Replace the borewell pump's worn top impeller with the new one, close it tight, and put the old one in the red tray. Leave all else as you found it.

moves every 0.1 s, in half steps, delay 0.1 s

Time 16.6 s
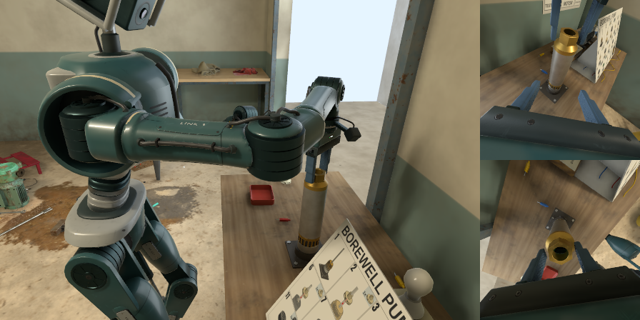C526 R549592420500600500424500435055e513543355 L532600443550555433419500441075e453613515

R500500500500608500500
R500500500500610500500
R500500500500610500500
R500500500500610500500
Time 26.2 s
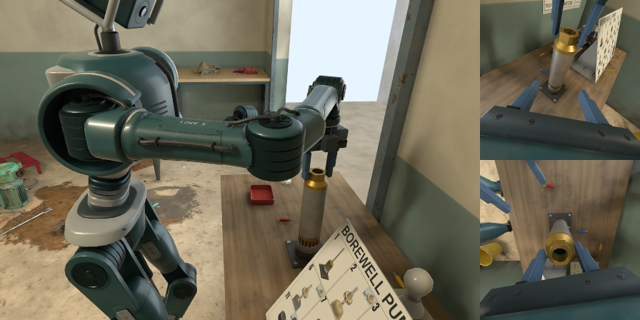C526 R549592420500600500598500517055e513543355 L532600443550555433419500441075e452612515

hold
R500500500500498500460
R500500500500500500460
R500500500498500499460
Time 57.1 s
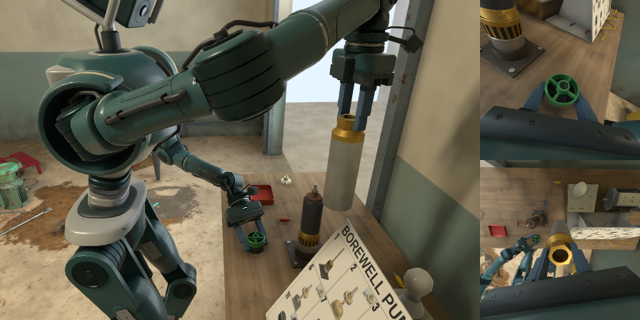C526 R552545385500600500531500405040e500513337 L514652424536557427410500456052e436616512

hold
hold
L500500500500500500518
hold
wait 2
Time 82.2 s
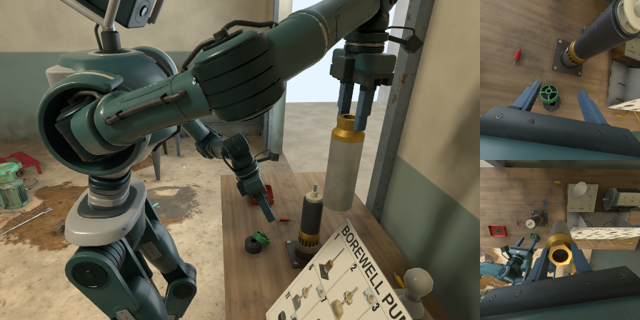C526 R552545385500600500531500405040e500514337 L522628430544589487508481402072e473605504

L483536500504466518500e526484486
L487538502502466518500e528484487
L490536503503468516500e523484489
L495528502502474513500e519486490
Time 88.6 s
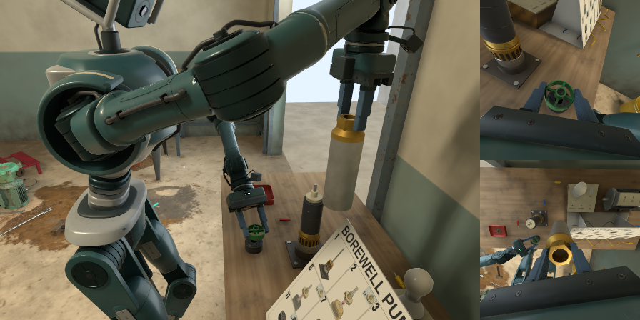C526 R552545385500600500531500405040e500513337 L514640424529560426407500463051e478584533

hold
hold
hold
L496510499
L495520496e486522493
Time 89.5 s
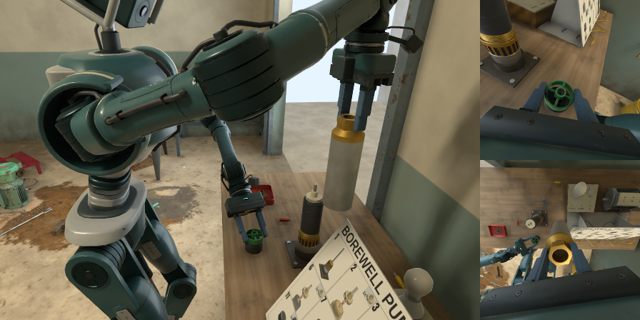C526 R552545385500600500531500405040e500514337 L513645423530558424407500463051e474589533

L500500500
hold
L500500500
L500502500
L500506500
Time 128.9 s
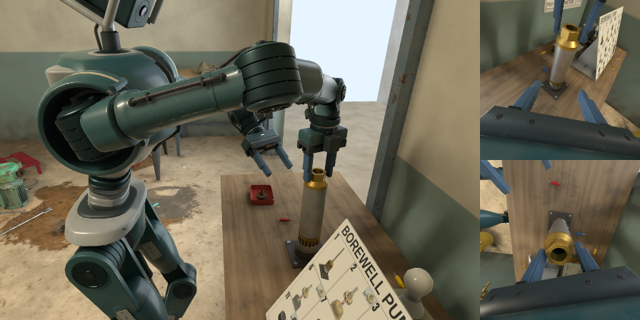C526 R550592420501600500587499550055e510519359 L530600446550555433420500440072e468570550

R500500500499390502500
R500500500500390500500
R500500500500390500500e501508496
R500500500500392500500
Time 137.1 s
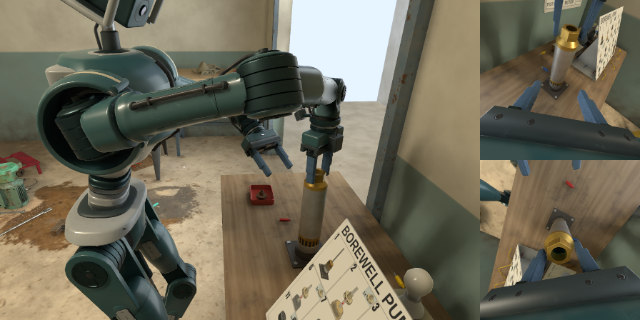C526 R550592420500600499565500576055e511521358 L530600446550555433420500440072e468570550

R500500500500390500500e501508496
R500500500500390500500
R500500500500390500500
R500500500500390500500
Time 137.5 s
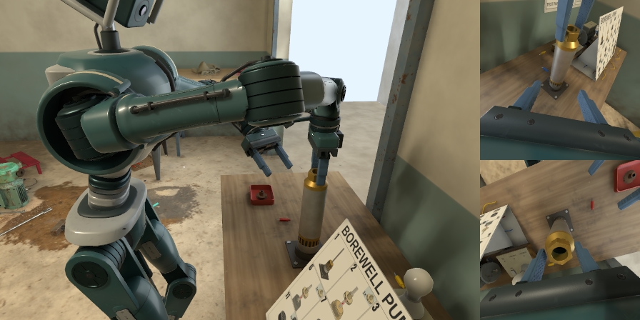C526 R550592420501600500491501600055e511524357 L530600446550555433420500440072e468570550

R500500500500390500500
R500502500500390500500
R500500500499392502500
R500500500497392501500e501504503
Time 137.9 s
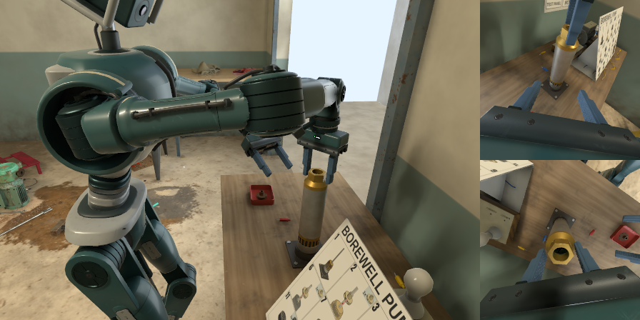C526 R550592420501600500423501564055e512527356 L530600446550555433420500440072e468570550

R499500502500390500500
R499500502500390500500
R500500500500390500500
R501500498500390500500
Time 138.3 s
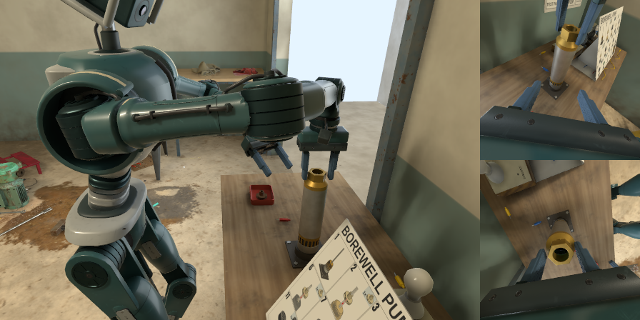C526 R550592420501600499401501490055e512528356 L530600446550555433420500440072e468570550

R500500500499390502500
R500500500499390502500e500502500
R500500500500390500500
R500500500500392500500
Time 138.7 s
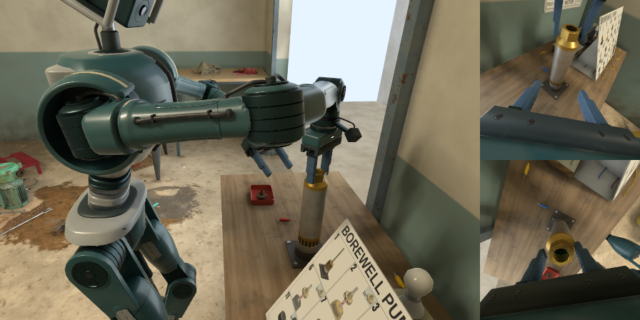C526 R550592420501600500438500422055e512530355 L530600446550555433420500440072e468570550

R500500500497392501500
R500500500497390501500
R500500500500396500500
R500500500500412500500
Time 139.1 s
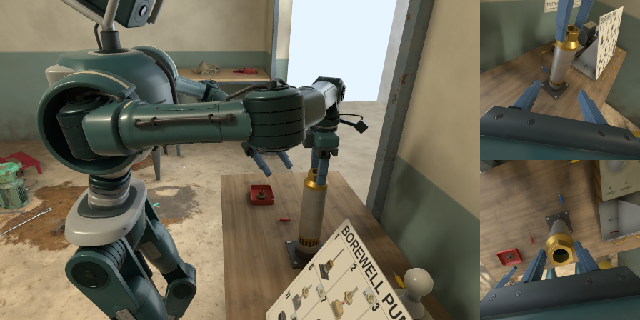C526 R550592420501600499511499401055e512532355 L530600446550555433420500440072e468570550

R500500500500438500500
R500500500499468502500
hold
hold
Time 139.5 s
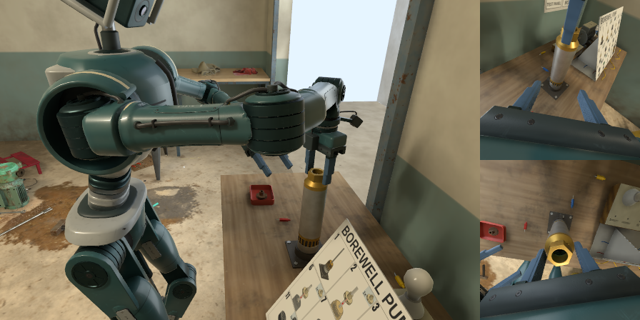C526 R550592420501600499547499412055e512533355 L530600446550555433420500440072e468570550

R500502500500502500460
R500500500500500500460
R500500500500500500460
R500500500500500500460
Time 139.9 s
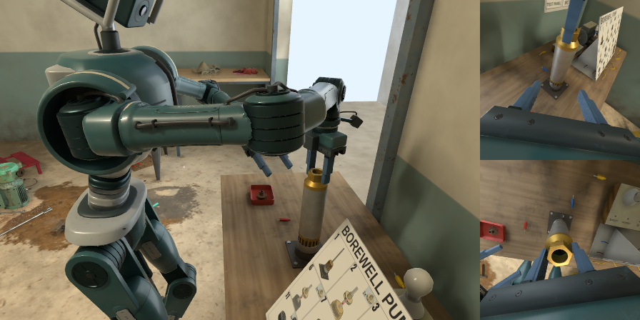C526 R550592420500600499547499412042e512533355 L530600446550555433420500440072e468570550

R501500498501500498490
R501500498501500498490
R501500498500500500490
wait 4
R501500498498528499500
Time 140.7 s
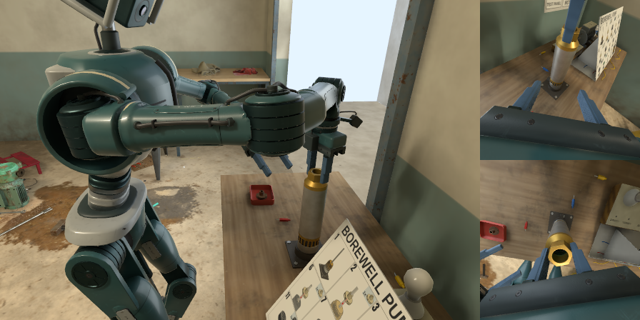C526 R550592420501600500547500412040e512533355 L530600446550555433420500440072e468570550

R501500498498558499500e499492502
R501500498498584499500
R501500498498600499500
R500500500499610497500
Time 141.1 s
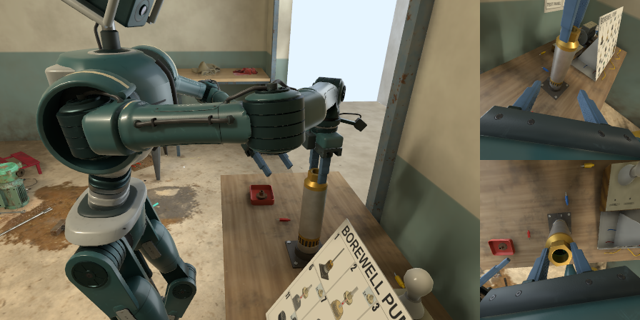C526 R550592420501600500513500401040e512532355 L530600446550555433420500440072e468570550

R500500500499612497500e499486504
R500500500499612497500
R502500501500612500500
R502500501500612500500
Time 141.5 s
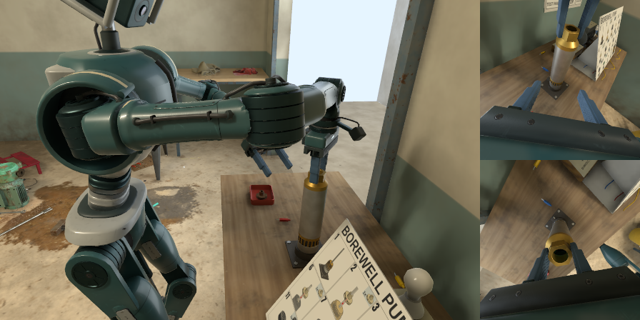C526 R550592419501600500438500422040e512530355 L530600446550555433420500440072e468570550

R501500503501612498500
R501500503501612498500
R503500503501612498500e498482506
R503500503501612498500
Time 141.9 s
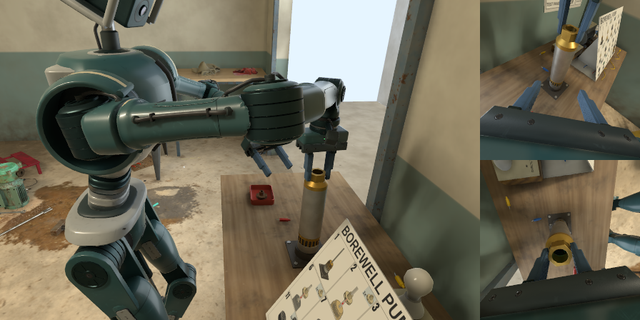C526 R549592419500600500400500501040e512528355 L530600446550555433420500440072e468570550

R503500503499612497500
R506500502499612497500
R506500502499612497500
R506500502499612497500
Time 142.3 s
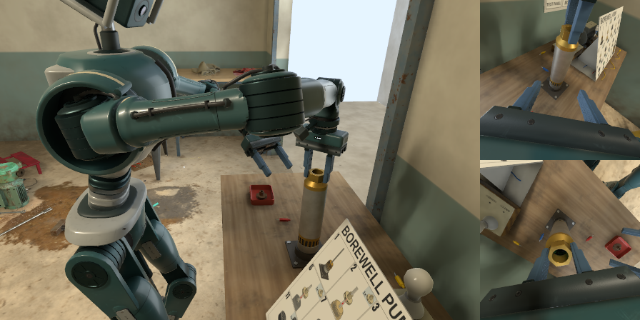C526 R549592419500600500425500566040e511527356 L530600446550555433420500440072e468570550

R506500502499608497500
R506500500499594497500
R506500500499574497500
R506500500499542497500
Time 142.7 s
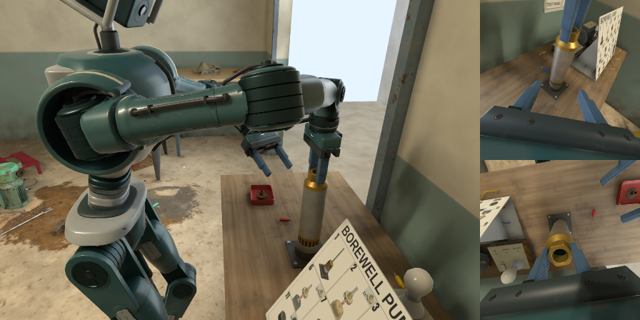C526 R549592420500600500497500600040e511525356 L530600446550555433420500440072e468570550

R506500500499516497500
hold
hold
R507500498499518497500
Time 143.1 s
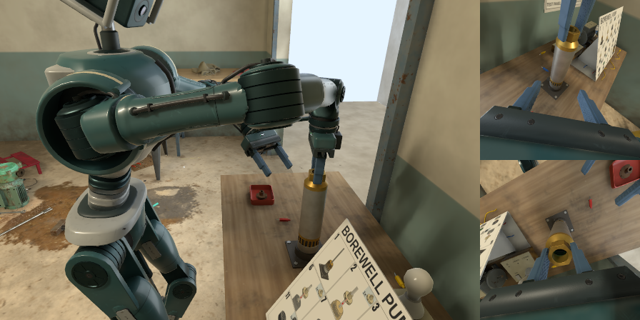C526 R549592420500600500510500599040e511524356 L530600446550555433420500440072e468570550

R507500498499538497500
R507500498499546497500e498486506
R507500498499544497500
R507500498499542497500
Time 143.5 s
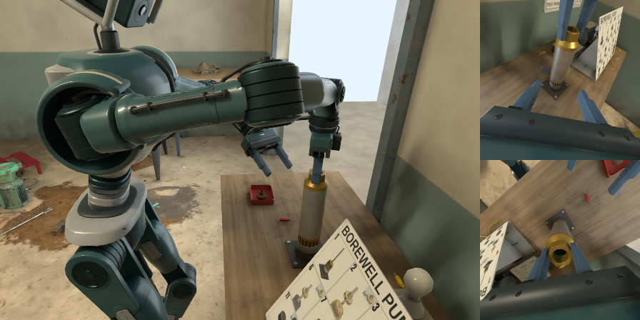C526 R549592420500600500531500595040e511523357 L530600446550555433420500440072e468570550

R507500498497540497500
R507500498497536497500
R507500498499532497500
R507500498498526499500
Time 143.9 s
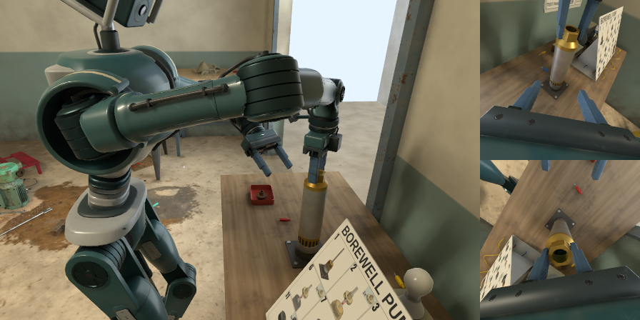C526 R549592420500600500558500581040e511522357 L530600446550555433420500440072e468570550

R507500498498522499500
R507500498498516499500
R507500498498512499500
R505500498498508499500
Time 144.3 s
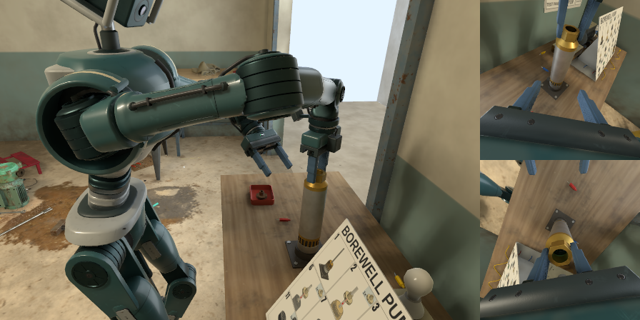C526 R549592420500600500568500573040e511521358 L530600446550555433420500440072e468570550

R505500498498510499500
R502500501500500500500
hold
hold
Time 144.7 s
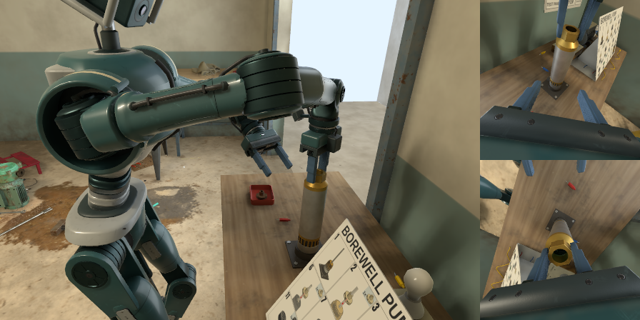C526 R549592420500600500568500573040e511521358 L530600446550555433420500440072e468570550

hold
hold
R500500500500500500524
hold
hold
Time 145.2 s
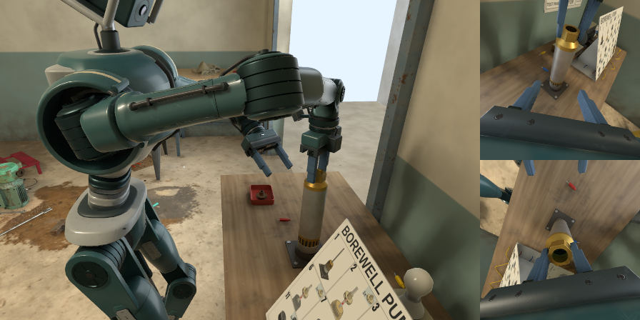C526 R549592420500600500568500573045e511521357 L530600446550555433420500440072e468570550

hold
hold
hold
hold
R500492500
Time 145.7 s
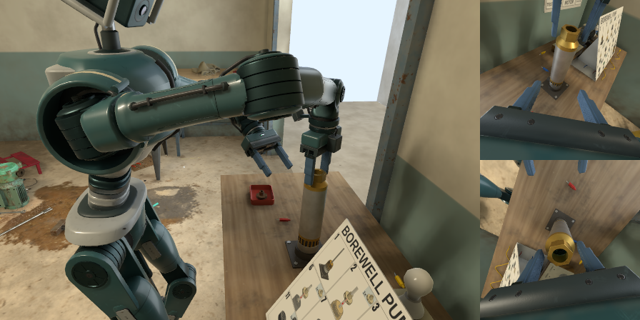C526 R549592420500600500568500573064e511521357 L530600446550555433420500440072e468570550

R500478500
R499458497
R496446494501500498500
R489448483503500491500
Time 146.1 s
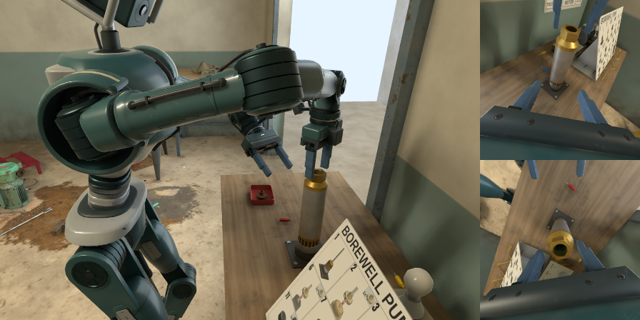C526 R549586420501600500568500573064e510519357 L530600446550555433420500440072e468570550

R481456470508500484500
R472462454510500476500
R466464446512500470500
R463466442513500469500
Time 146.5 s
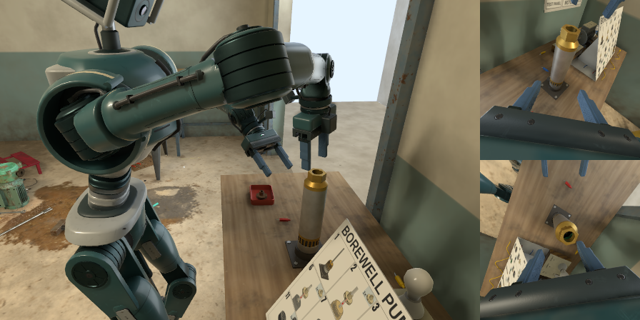C526 R544577413515599506567486573064e504513346 L530600446550555433420500441072e468570550

R464468447514500471500
R472476458510500478500
R481486474507500487500
R491494488502500494500
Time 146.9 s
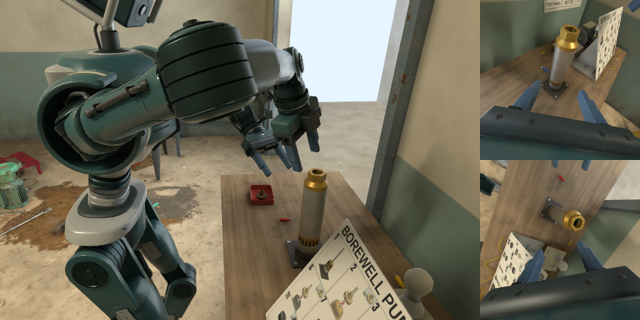C526 R537571402534593514562466570064e491512325 L530600446550555433420500440072e468570550

hold
hold
hold
hold
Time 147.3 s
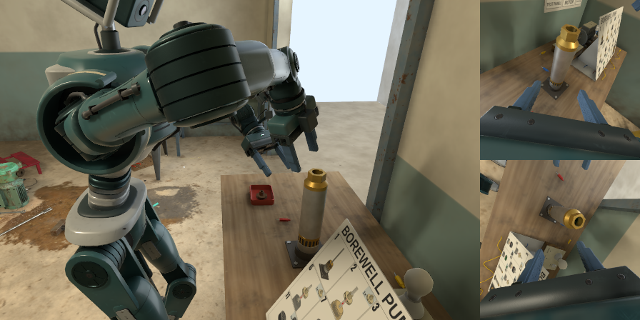C526 R537571402535593514562466570064e490512325 L530600446550555433420500440072e468570550

hold
hold
hold
hold
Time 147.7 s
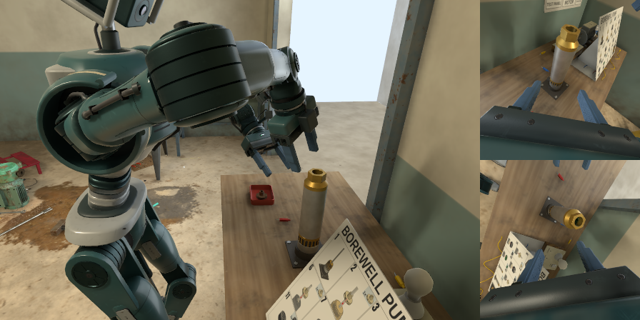C526 R537571402535593514562466570064e490512325 L530600446550555433420500440072e468570550

hold
hold
hold
hold
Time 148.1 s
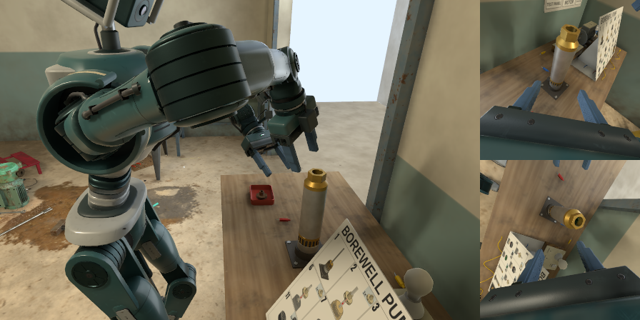C526 R537571402535593514562466570064e490512325 L530600446550555433420500440072e468570550

done
